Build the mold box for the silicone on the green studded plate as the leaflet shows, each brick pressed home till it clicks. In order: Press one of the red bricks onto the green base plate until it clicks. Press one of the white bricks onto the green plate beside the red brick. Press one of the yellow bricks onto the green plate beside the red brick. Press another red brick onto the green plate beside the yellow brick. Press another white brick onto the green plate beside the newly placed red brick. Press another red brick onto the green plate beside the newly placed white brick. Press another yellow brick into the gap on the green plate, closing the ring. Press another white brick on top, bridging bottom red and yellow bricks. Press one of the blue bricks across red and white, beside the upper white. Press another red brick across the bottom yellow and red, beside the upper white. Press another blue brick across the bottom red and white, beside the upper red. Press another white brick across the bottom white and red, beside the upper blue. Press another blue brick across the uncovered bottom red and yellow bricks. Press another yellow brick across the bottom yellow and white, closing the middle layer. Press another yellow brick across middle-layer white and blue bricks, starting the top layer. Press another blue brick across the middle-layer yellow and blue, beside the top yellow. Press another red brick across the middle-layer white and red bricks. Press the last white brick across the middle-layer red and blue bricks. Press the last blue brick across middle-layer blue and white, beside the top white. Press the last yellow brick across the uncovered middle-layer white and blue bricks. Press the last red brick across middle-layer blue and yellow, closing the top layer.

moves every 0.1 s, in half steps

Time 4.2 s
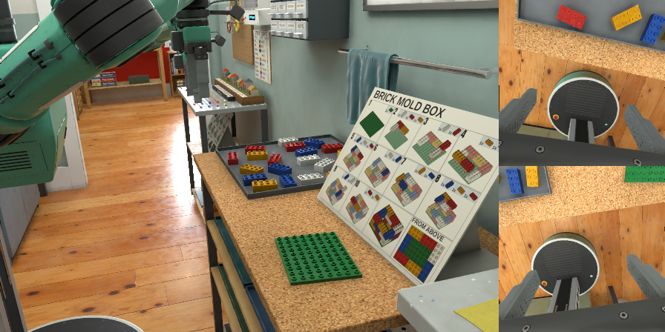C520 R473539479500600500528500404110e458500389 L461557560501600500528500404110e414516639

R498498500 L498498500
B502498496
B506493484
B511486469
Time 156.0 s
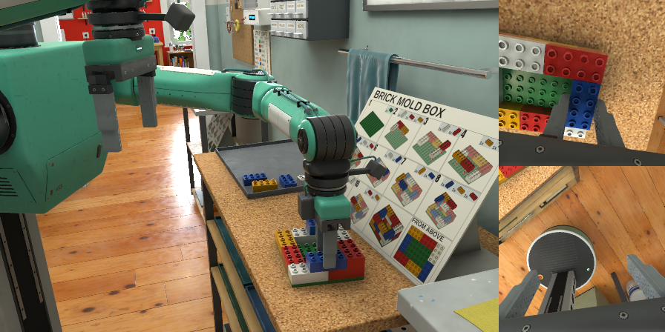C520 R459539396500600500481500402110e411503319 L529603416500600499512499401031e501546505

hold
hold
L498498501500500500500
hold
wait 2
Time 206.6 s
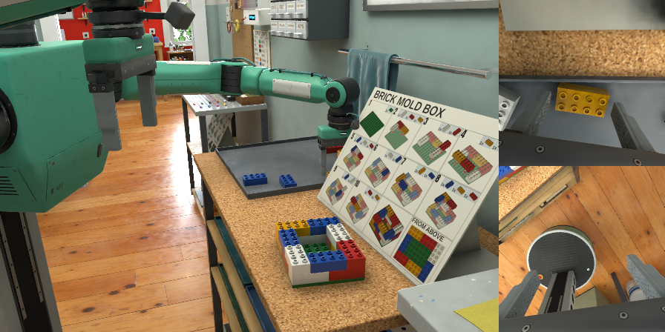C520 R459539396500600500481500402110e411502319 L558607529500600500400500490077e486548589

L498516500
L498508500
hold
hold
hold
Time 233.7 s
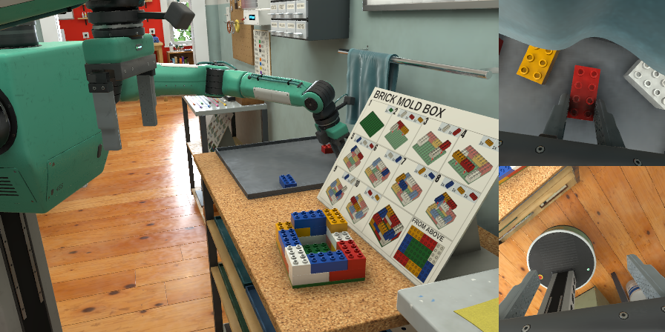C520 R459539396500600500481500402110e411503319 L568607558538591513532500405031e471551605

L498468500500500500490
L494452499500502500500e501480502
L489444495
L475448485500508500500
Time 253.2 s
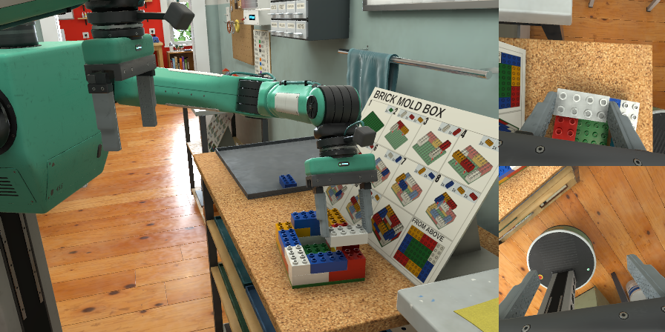C520 R459539396500600500481500402110e411502319 L538590415505591460401500488063e504551524

L495518503
L497522505
L497520505
L497516505
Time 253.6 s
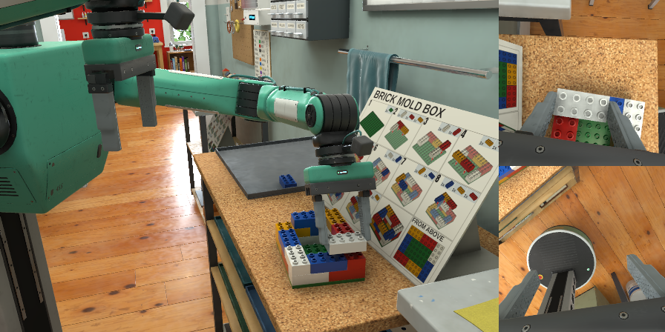C520 R459539396500600500481500402110e411502319 L538594415505592460401501489063e503554525

L497516503
L499516504
L499522504502500500500
L499532504
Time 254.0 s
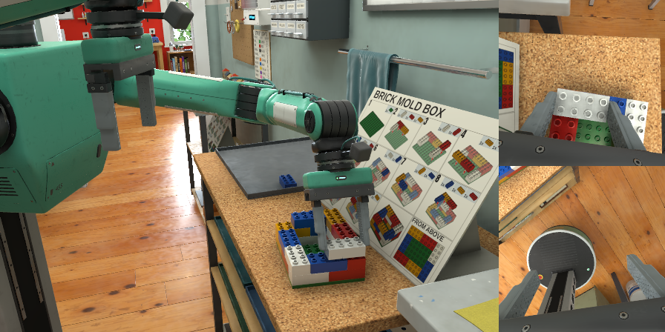C520 R459539396500600500481500402110e411502319 L538596416505591460401501489063e503555525

L499540504
L499542504
L499540504
L499528504
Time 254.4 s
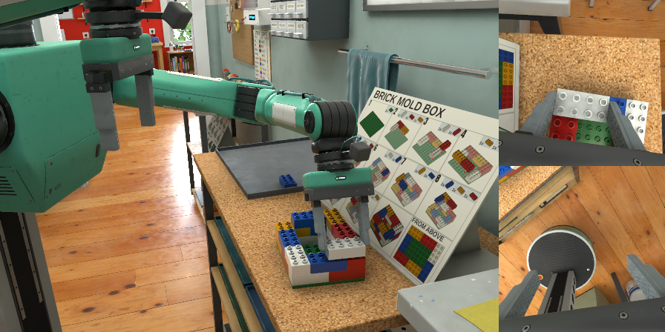C520 R458539396500600500481500402110e411503319 L538597416505591459401501489063e503556525

L499514504504500501500
L499512504
L499510504
hold
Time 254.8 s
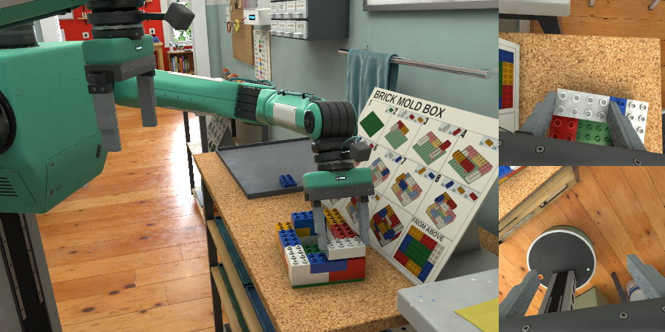C520 R459539396500600500481500402110e411503319 L538597416505591459401501489063e503556525

hold
L499498504e501492496
L499488504e503484497
L500486502500500500500e500494498
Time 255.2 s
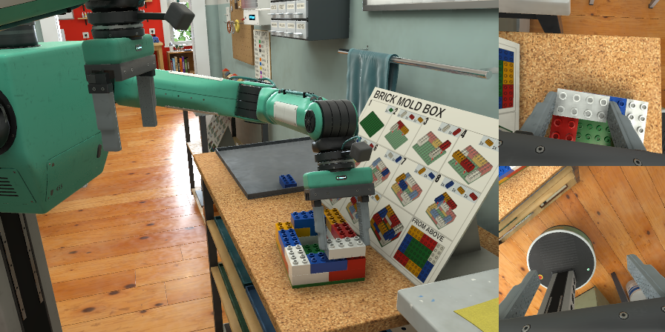C520 R459539396500600500481500402110e411503319 L538596416505592460401501489063e503554525

L498490501496500499500e500502502
L497498503
L499502504
L500506502
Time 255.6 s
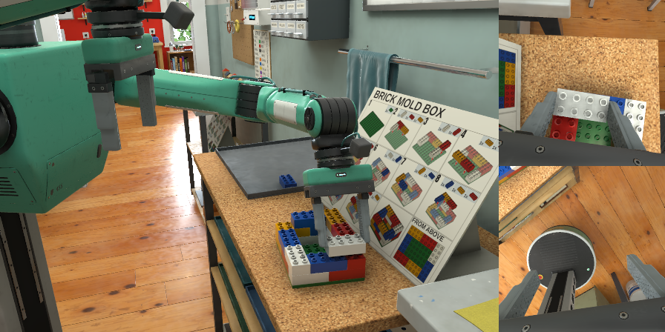C520 R459539396500600500481500402110e411502319 L538595416505591459401501489063e503554526

L500510502
L500514502
L497520503502500500500
L499530504
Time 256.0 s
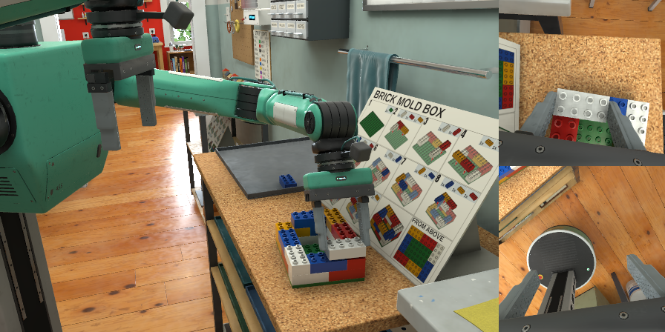C520 R459539396500600500481500402110e411502319 L538597416506591458401501489063e503555526

L499538504
L499538504
L497532503
L497520503
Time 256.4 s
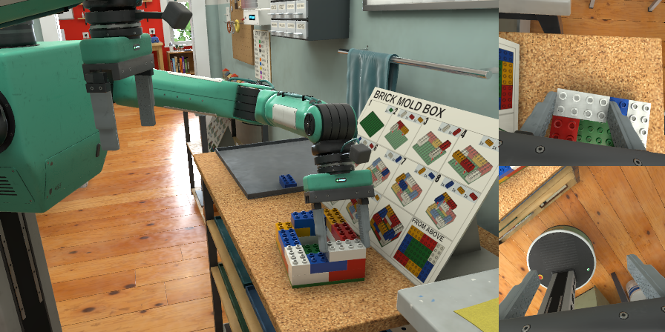C520 R459539396500600500481500402110e411502319 L538598416506591458401501489063e503556526

L497506503502500500500
L497504503
hold
hold
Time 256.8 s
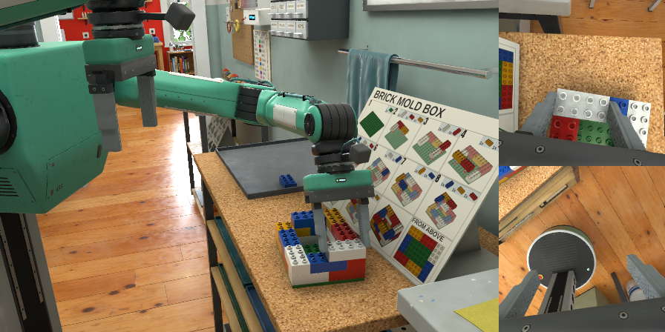C520 R459539396500600500481500402110e411503319 L538598416506591458401501489063e503556526

hold
L498498501500500500500
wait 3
L499498504500500500514
hold
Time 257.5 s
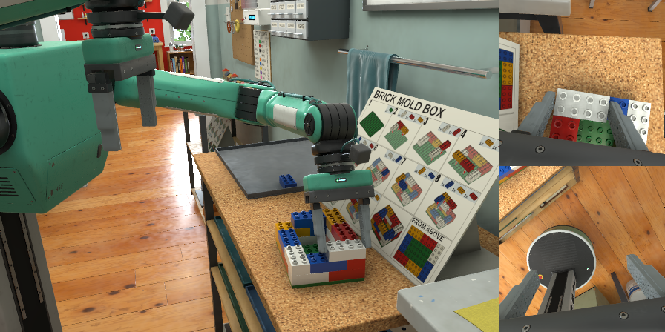C520 R459539396500600500481500402110e411502319 L538598416506591458401501489076e503556526

hold
L498498501
hold
L498486501502500500500
L499470504
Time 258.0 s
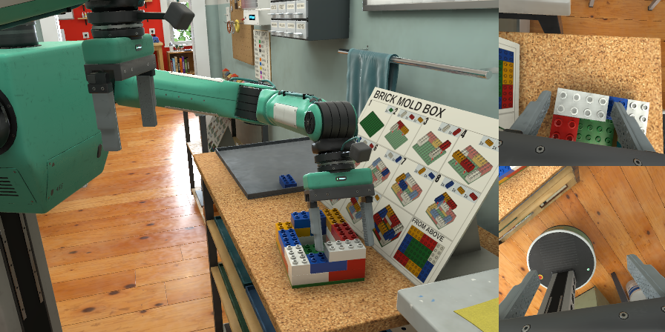C520 R459539396500600500481500402110e411502319 L538596416505591459401501489077e503556526

L498456508
L498450516
L493456535504500501500
L490466555506500501500
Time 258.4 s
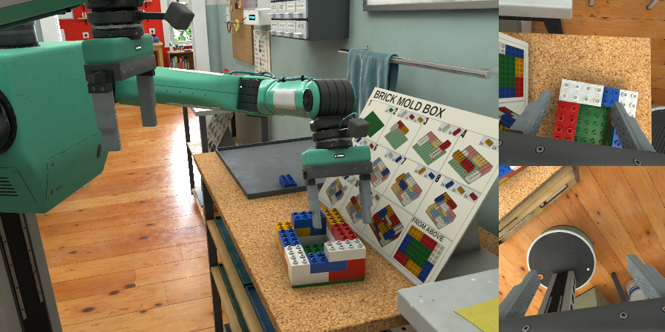C520 R459539396500600500481500402110e411502319 L537587421505592461401501489077e504551528

L488478580508498500500
L486486598512498501500e498486574
L483494609512498503500e493488585
L481496617512498503500e490488590
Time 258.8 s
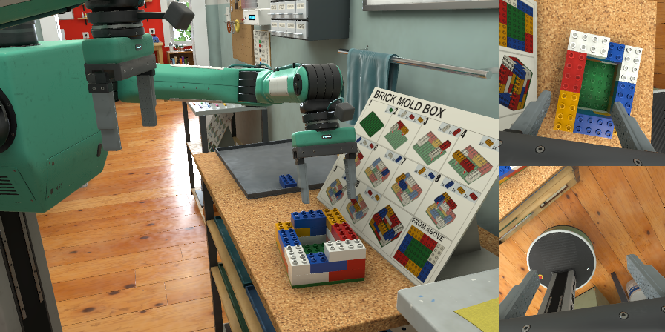C520 R459539396500600500481500402110e411502319 L535584438505594466401501488077e503548544

L480500621512500503500
L482500621514500503500
L482500621514498503500
L482500621512498503500
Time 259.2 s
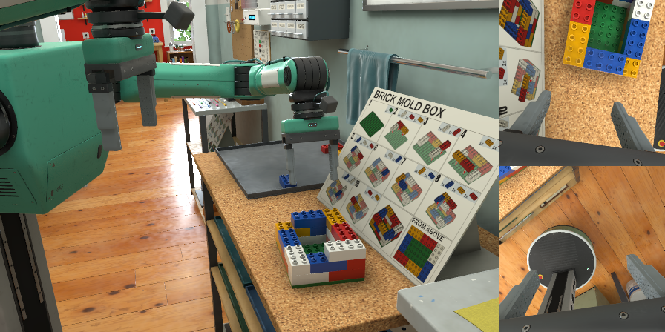C520 R459539396500600500481500402110e411503319 L531585463504597475401501487077e499547563

L480504621512500503500
L480508621512500503500e460492585
L481516619514498503500e457492582
L483522617514498503500e454496577
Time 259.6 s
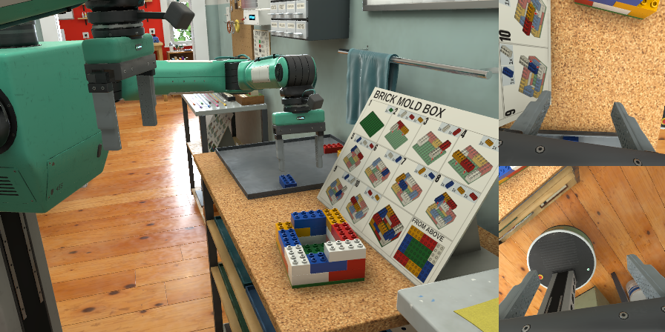C520 R459539396500600500481500402110e411502319 L527587491503599484401501485077e490546582

L482528613514498503500e451504574
L484532607512498503500e450500568
L485534593512498503500e458502551
L486532579512500501500
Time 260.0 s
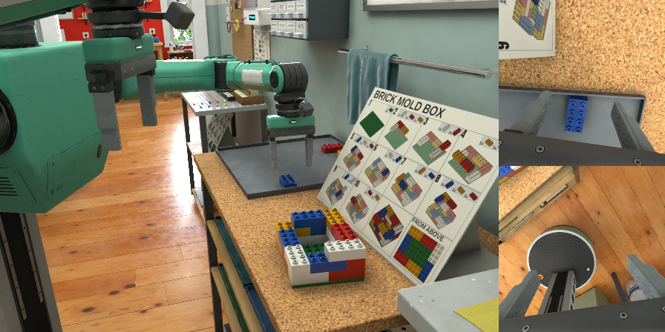C520 R459539396500600500481500402110e411503319 L524594512501600492401500484077e480546597

L488530563512500501500
L491526551512498503500
L494518533508498502500
L495512519506500501500
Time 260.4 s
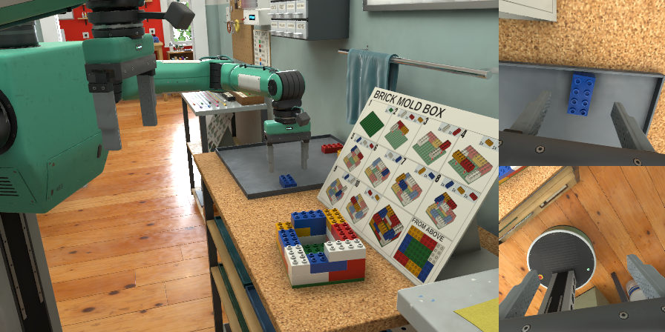C520 R459539396500600500481500402110e411503319 L522599521500600499401500484077e475547602

L496506509
hold
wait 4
L499498498
hold
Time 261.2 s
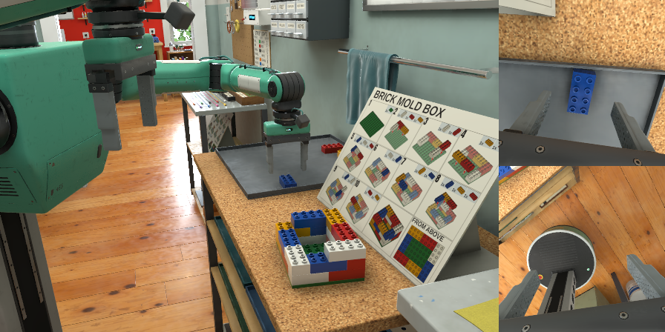C520 R459539396500600500481500402110e411503319 L522600522500600500401500484077e475547602

hold
hold
L500500502500500500468
L501502502
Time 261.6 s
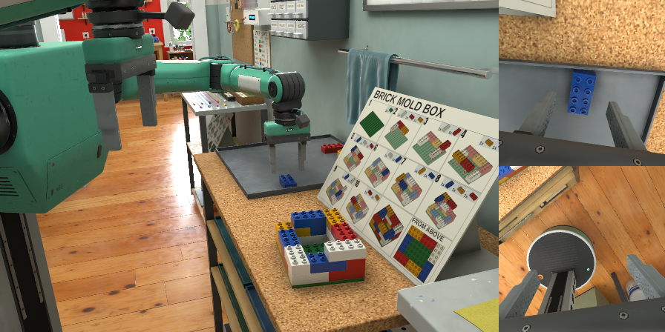C520 R459539396500600500481500402110e411503319 L522600522500600500401500484064e475547602

L501504502
L500506502
L498510501
L496516499
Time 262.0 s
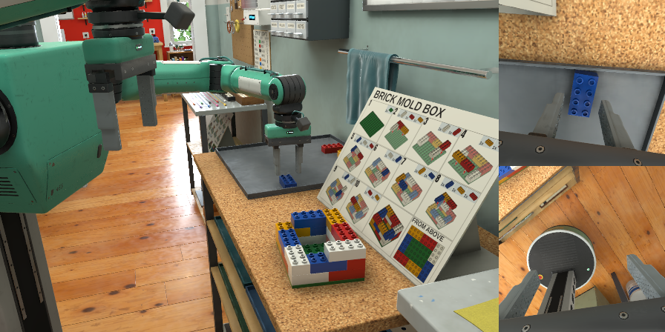C520 R459539396500600500481500402110e411503319 L523602522500600500401500484045e475548602

L498524500
L498528500
L498522500
L498516500
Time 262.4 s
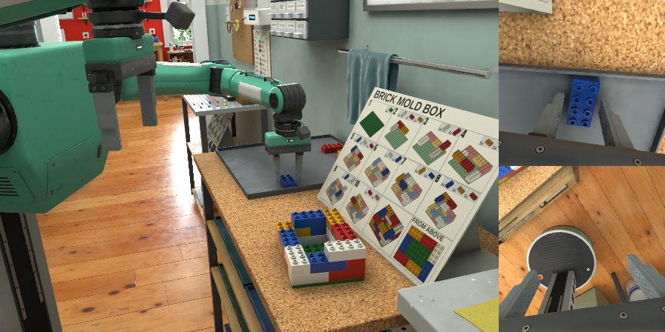C520 R459539396500600500481500402110e411503319 L523608522500600500401500484045e475550602

L498508501
hold
hold
hold
L498498500500500500460
